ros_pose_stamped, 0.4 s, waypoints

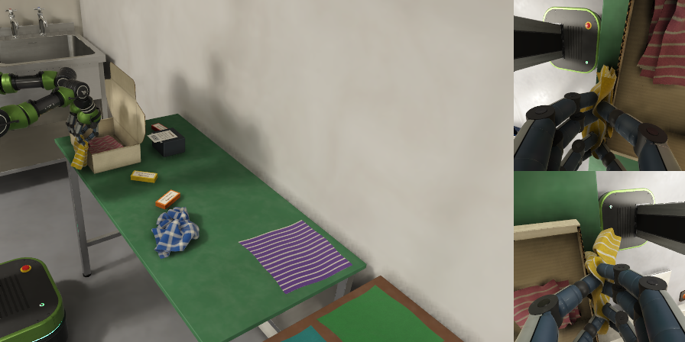R 440 -65 131, -24 12 -96, -97 0 24, 0, tips 0 -6 144, 12 6 145, -12 4 147. L 440 2 131, -25 -13 -96, 97 0 -25, 0, tips 0 5 145, 12 -10 145, -12 -7 147. Base. Camera -59 -1786 1071, 54 66 -52, 80 -59 9
right_pose: {position: {x: 0.4398, y: -0.0653, z: 0.1309}, orientation: {x: 0.694, y: -0.707, z: -0.129, w: 0.045}}
right_gripper: {position: 0.0000}
right_thumb: {thumb_x: 0.0000, thumb_y: -0.0064, thumb_z: 0.1443}
right_index: {index_x: 0.0115, index_y: 0.0055, index_z: 0.1447}
right_middle: {middle_x: -0.0115, middle_y: 0.0043, middle_z: 0.1471}
left_pose: {position: {x: 0.4403, y: 0.0017, z: 0.1311}, orientation: {x: -0.695, y: -0.705, z: 0.132, w: 0.044}}
left_gripper: {position: 0.0000}
left_thumb: {thumb_x: 0.0000, thumb_y: 0.0054, thumb_z: 0.1452}
left_index: {index_x: 0.0115, index_y: -0.0104, index_z: 0.1452}
left_middle: {middle_x: -0.0115, middle_y: -0.0065, middle_z: 0.1472}
base: {forward: 0.0000, left: 0.0000, turn_left: 0.000}

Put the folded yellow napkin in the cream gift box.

right_pose: {position: {x: 0.5458, y: -0.0659, z: 0.0756}, orientation: {x: 0.699, y: -0.708, z: -0.100, w: 0.017}}
right_thumb: {thumb_x: 0.0000, thumb_y: 0.0200, thumb_z: 0.1269}
right_index: {index_x: 0.0115, index_y: -0.0126, index_z: 0.1350}
right_middle: {middle_x: -0.0115, middle_y: -0.0209, middle_z: 0.1326}
left_pose: {position: {x: 0.5464, y: 0.0021, z: 0.0755}, orientation: {x: -0.700, y: -0.706, z: 0.103, w: 0.014}}
left_thumb: {thumb_x: 0.0000, thumb_y: -0.0216, thumb_z: 0.1277}
left_index: {index_x: 0.0115, index_y: 0.0087, index_z: 0.1364}
left_middle: {middle_x: -0.0115, middle_y: 0.0189, middle_z: 0.1334}
base: {forward: 0.0000, left: 0.0001, turn_left: 0.000}
